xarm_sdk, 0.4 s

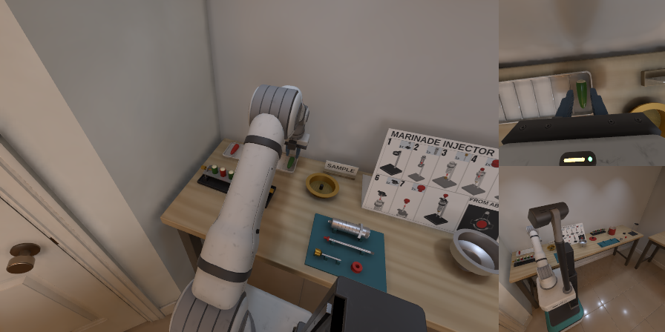R 73 -696 60, 0 -20 -98, -100 0 0, 31. Base. Head -67 43. Camera -45 73 693, 28 -67 -68, -92 -39 0
arm.set_servo_cartesian([72.9, -696.3, 59.7, -179.9, -11.3, -89.9])
arm.set_gripper_position(241)
base.move(0.0, 0.0, 0.0)
head.move(-67.3, 43.0)

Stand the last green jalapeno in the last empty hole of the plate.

arm.set_servo_cartesian([76.6, -697.4, 47.1, -180.1, -12.0, -90.9])
base.move(0.1, 0.0, 0.0)
